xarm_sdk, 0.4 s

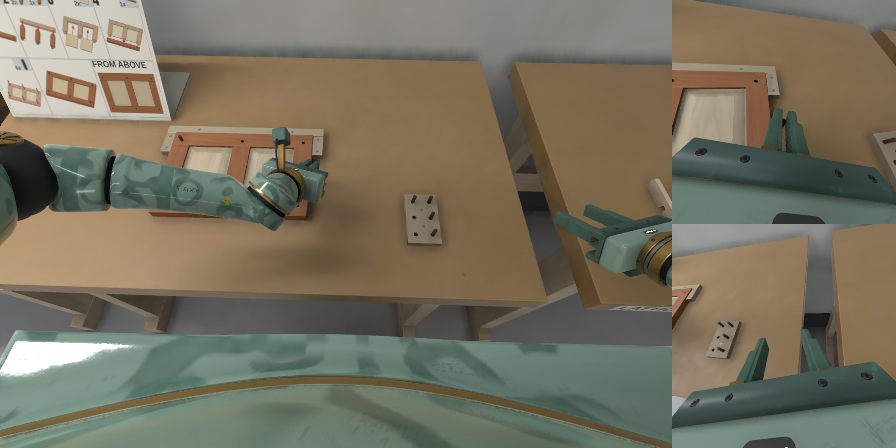R 367 -399 1006, 78 22 -58, 26 -97 -1, 46. L 513 63 940, 78 -24 -57, -29 -96 0, 7. Base. Camera 97 1 1470, 47 1 -88, 2 -100 0
right.set_servo_cartesian([367.1, -398.5, 1006.3, -179.2, -54.5, 14.4])
right.set_gripper_position(353)
left.set_servo_cartesian([512.8, 62.6, 939.7, -179.6, -54.9, -17.4])
left.set_gripper_position(51)
base.move(0.0, 0.0, 0.0)

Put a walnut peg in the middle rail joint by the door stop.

left.set_servo_cartesian([547.5, 154.9, 937.4, -179.5, -54.8, -8.7])
left.set_gripper_position(0)
